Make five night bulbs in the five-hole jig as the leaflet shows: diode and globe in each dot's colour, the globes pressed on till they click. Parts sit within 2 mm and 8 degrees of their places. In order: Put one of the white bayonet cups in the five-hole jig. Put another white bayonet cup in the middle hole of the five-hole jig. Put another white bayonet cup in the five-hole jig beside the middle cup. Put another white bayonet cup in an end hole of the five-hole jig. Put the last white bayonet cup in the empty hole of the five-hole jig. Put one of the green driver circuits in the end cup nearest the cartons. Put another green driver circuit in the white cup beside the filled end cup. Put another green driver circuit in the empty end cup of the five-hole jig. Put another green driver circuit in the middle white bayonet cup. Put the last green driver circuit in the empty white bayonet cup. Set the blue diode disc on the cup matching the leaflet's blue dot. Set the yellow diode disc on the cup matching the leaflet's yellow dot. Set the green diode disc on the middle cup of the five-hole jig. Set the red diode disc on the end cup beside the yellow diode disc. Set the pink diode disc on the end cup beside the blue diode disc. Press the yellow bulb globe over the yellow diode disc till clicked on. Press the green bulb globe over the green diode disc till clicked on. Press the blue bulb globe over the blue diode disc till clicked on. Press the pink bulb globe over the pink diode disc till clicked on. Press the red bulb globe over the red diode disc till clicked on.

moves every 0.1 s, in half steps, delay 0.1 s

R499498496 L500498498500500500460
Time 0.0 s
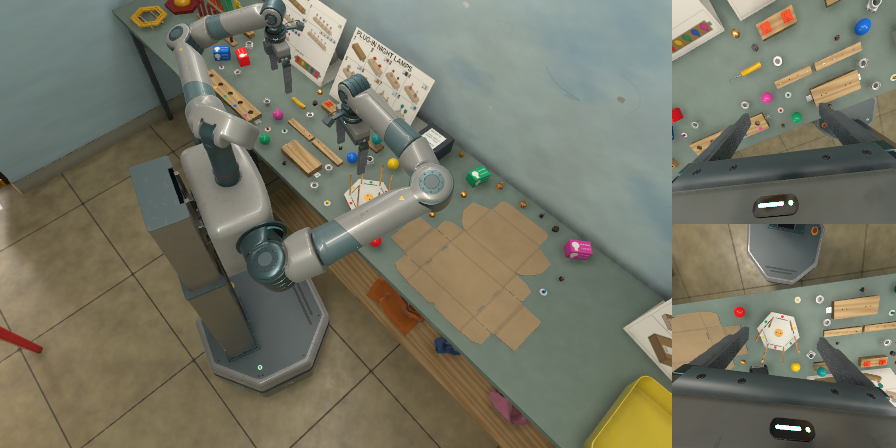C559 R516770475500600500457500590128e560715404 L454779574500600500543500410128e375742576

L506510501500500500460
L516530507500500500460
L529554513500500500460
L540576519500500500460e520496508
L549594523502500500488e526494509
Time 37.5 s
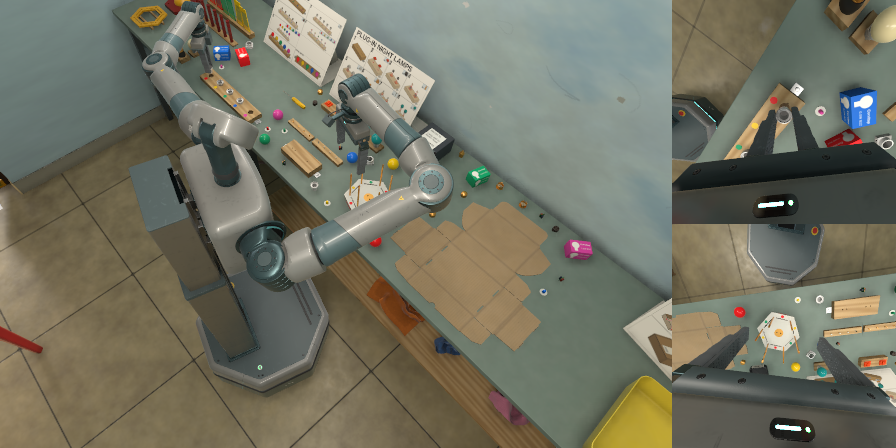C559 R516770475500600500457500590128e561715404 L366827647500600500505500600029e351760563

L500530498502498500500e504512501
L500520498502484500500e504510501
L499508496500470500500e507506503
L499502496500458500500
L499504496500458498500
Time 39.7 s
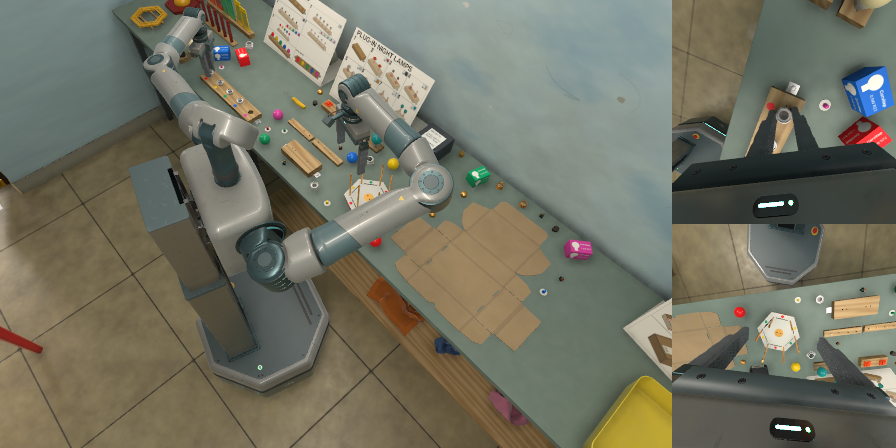C559 R516770475500600500457500590128e560715404 L366832648500600500534500594029e352761563

L498502498500566500500
L499502496500566500500
L499502496500568500500
L497502496500568500500
L497502496500566500500
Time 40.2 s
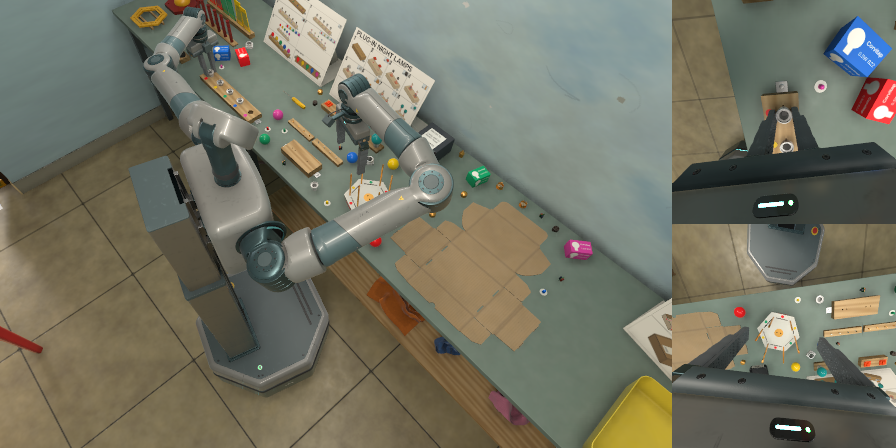C559 R516770475500600500457500590128e560715404 L366832648500600500574499567029e352761563

L497502496500566500500
L498502498500566500500
L498502498500566500500
L498502498500566500500
L497502496500566500500e505504503
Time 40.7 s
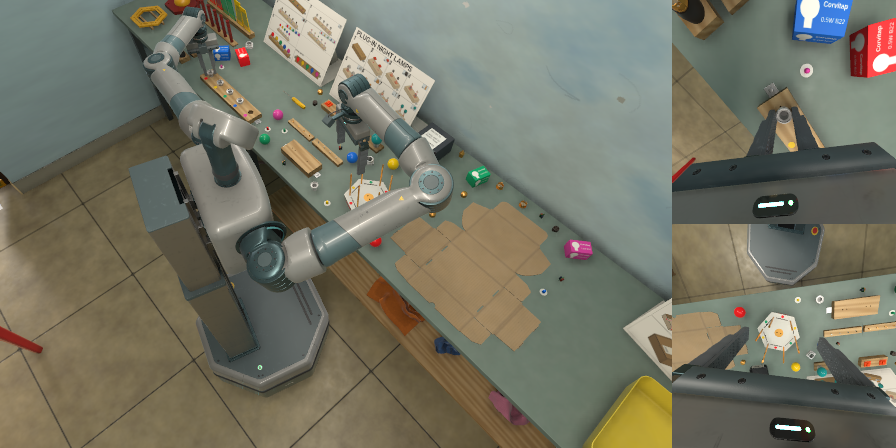C559 R516770475500600500457500590128e560715404 L366832648500600500597500525029e352760563

L499502496500566500500
L499502496500566500500
L499502496500568500500
L498502498502568500500
L498502498502566500500
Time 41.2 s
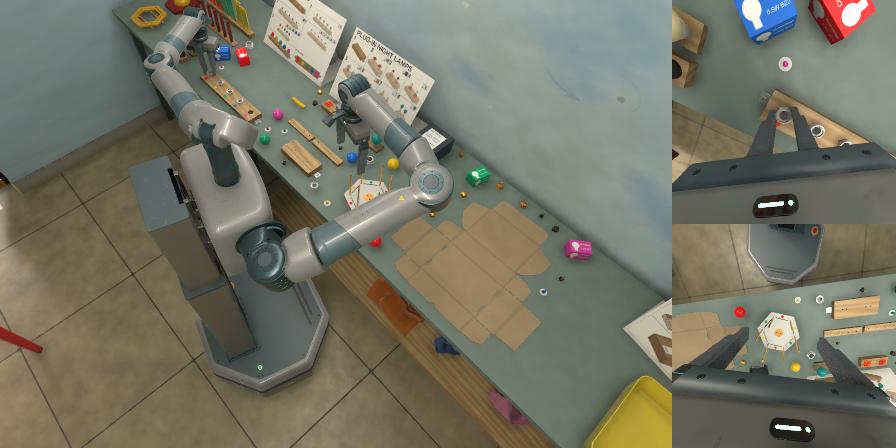C559 R516770475500600500457500590128e560715404 L366832648500600500597500476029e352760564

L497502496500566500500
L499500496500566500500
L499498496500560500500
L499502496500534500500
L499506496500508500500e507506505
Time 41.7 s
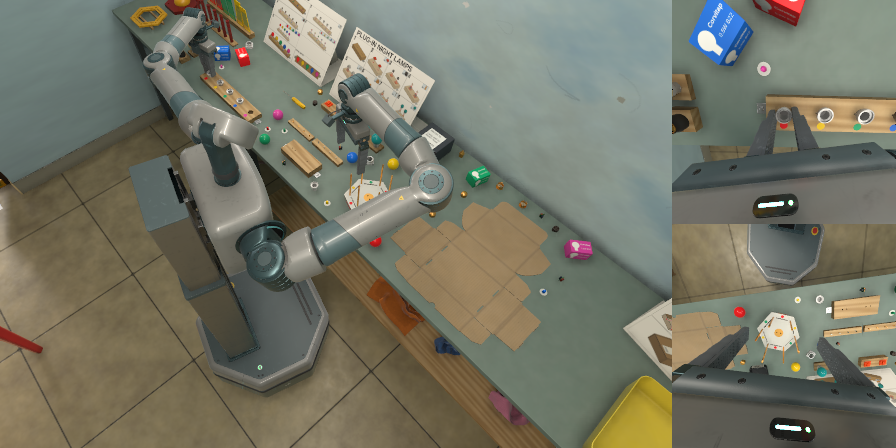C559 R516770475500600500457500590128e561715404 L366833648500600500576500435029e352759563

L499506496500496500500
hold
hold
hold
hold
